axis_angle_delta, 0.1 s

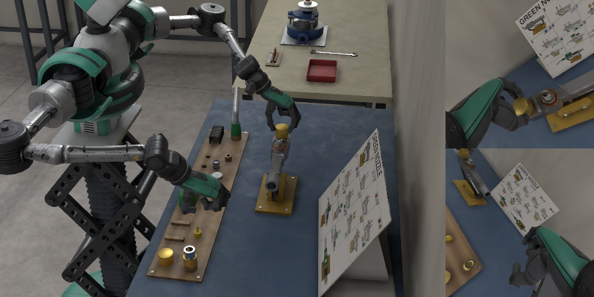R 412 -409 1045, 0 0 -100, 90 43 0, 27, tips 16 17 107, 16 76 107, 6 44 74, -10 40 66, -21 39 60. L 523 127 983, 2 -3 -100, -100 -9 -2, 38, tips 15 -22 124, 24 -74 125, 6 -76 125, -10 -41 66, -21 -39 59. Base. Camera 731 -1568 1969, -19 83 -53, 98 21 -3

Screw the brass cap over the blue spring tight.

right position: 0.0 0.0 0.0; gripper: 2.7; thumb: -0.1 0.0 0.0; index: 0.0 0.0 0.0; middle: 0.0 0.0 0.0; ring: 0.0 0.0 0.0; little: 0.0 0.0 0.0
left position: 0.0 0.2 0.0; rotation: 0.00 -0.01 -1.00 26.2; gripper: 1.9; thumb: 0.3 -2.7 -0.8; index: -0.1 1.5 -0.4; middle: -0.1 1.3 -0.4; ring: 0.0 0.0 -0.3; little: 0.0 0.0 -0.3
base: 0.0 0.0 0.0
